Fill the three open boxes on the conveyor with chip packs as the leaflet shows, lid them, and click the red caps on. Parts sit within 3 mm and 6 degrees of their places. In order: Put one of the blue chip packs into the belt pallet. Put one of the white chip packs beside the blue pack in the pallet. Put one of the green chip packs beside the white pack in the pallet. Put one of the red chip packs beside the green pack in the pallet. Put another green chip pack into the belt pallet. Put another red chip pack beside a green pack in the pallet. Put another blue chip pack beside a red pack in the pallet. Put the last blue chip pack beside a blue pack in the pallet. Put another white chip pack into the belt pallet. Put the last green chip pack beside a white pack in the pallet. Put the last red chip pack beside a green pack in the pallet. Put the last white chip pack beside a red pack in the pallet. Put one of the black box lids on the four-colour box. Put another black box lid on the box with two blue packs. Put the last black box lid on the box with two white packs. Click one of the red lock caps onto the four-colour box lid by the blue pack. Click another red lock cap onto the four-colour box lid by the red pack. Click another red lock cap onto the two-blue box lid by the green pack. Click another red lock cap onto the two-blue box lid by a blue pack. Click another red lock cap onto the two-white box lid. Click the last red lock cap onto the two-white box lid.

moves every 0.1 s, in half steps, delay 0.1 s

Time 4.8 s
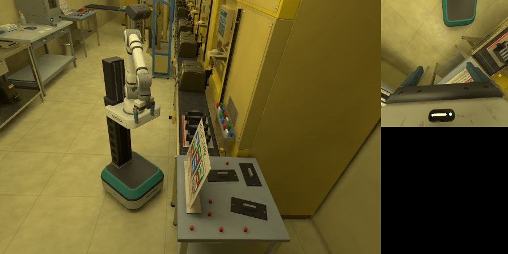C533 R458669521500600499560501580110e427579604

hold
B500500504
B502500514
B504500529
B505500547
R504500501 B507500564
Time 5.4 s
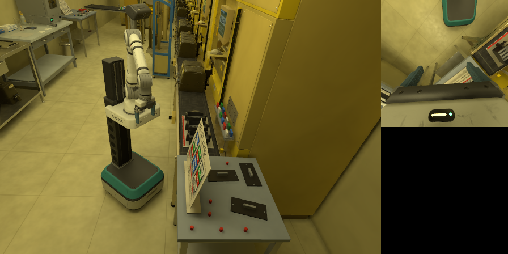C533 R462669522500600499557500582110e429579604

B509501580
B510502593
R504502501 B510501603
B511502609
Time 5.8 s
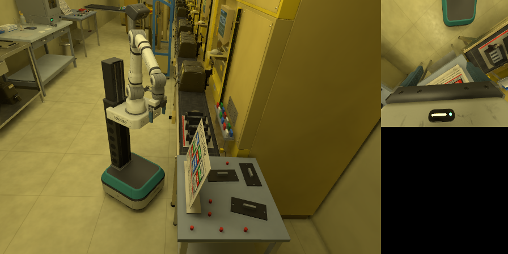C533 R479669529500600499546501589110e434579605

R504500501500498500500 B512504608
B509502605
R493498497 B508504601
R493498497 B510509583
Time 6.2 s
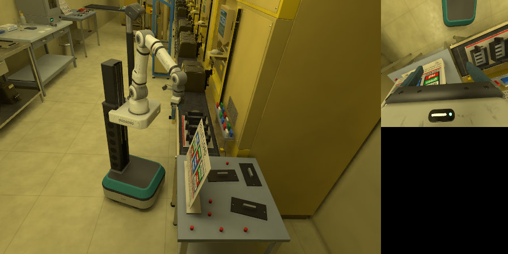C533 R507669547501600500520500598110e446579610

B507508568
R497500497 B503507554
R488498491501502498500 B502510534
R503500503 B500511518
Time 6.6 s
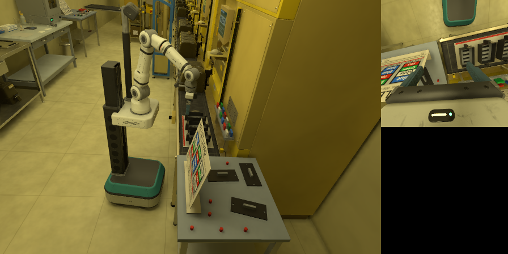C533 R521669561501600500505500600110e450579613

R502500501
hold
hold
R501500503
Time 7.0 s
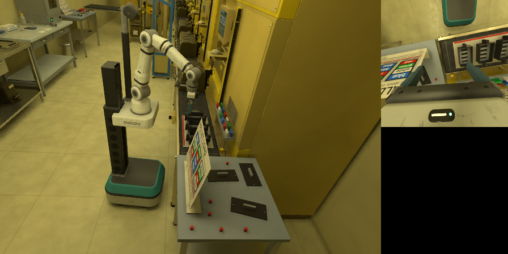C533 R523669563501600500504500600110e451579614

hold
hold
hold
hold
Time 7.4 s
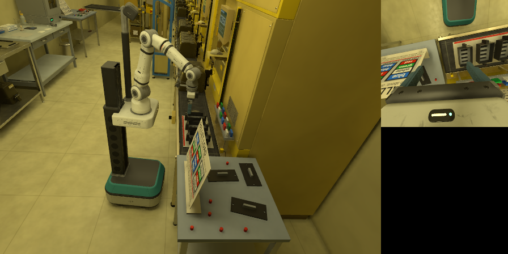C533 R523669563501600500504500600110e451579614

hold
hold
R500502500 B500500500
R500508500e500508500
R500518500e500520500
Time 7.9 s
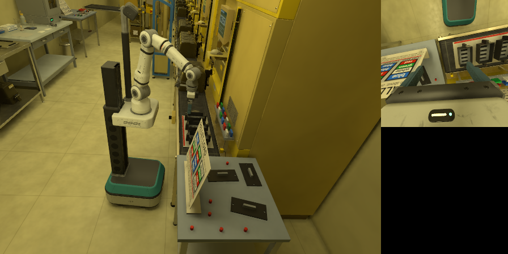C533 R523670563501600500504500600110e451580613

R500528500e500532500
R500538500e500540500
R500548500e500544500
R500554500e503546499
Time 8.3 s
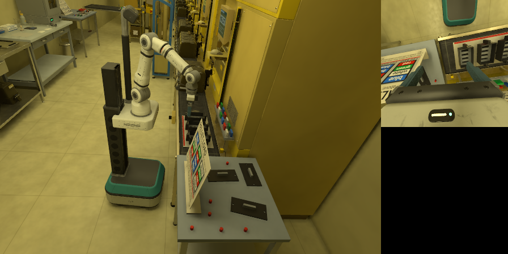C533 R523676563501600500504500600110e451587613

R500552500e503544499
R500546500e500544500
R500546500e500544500
R500542500e500544500
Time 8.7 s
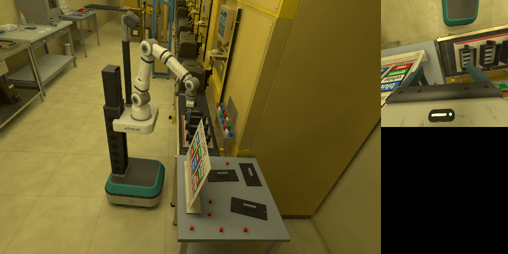C533 R523687563501600500504500600110e451596613

R500542500e500544500
R500544500e500544500
R500544500e500544500
R500544500e500544500
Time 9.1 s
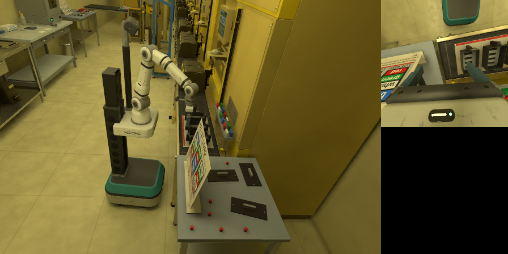C533 R523696563501600500504500600110e451605613

R500540500e499544502
R500542500e499544502
R500544500e500544500
R500546500e500544500
